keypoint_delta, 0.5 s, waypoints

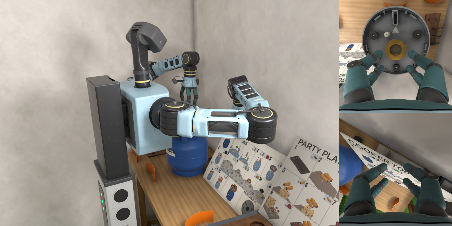R 301 474 1173, 18 96 21, 76 0 -65, 32, tips 19 -24 131, 19 24 131, -19 24 131, -19 -24 131. L 72 402 1387, -9 100 -4, -31 1 95, 50, tips 18 33 131, 19 -33 131, -19 -33 131, -19 33 131. Base. Camera 1466, -2 31 95, 100 5 0

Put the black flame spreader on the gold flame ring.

R501500500502500497496500503t500501500i500500500m500500500r500500500 L576509565438481389529481458t501500500i500500500m500499500r500500500 B500500500
